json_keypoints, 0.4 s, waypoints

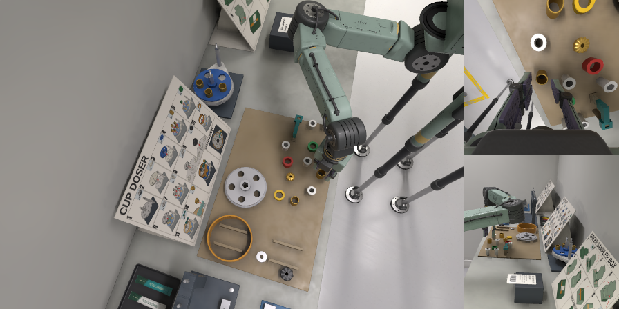R 418 389 68, 0 0 -100, 94 -34 0, 36. Base. Camera 537 753 961, 17 -35 -92, -95 -29 -7
{"arm": {"points": [418.8, 389.4, 188.3, 392.0, 398.6, 68.4, 444.9, 379.5, 68.3]}, "base": [0.0, 0.0, 0.000]}

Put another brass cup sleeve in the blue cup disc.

{"arm": {"points": [419.4, 389.7, 159.2, 392.6, 398.9, 39.3, 445.5, 379.8, 39.2]}, "base": [-0.1, 0.2, 0.000]}
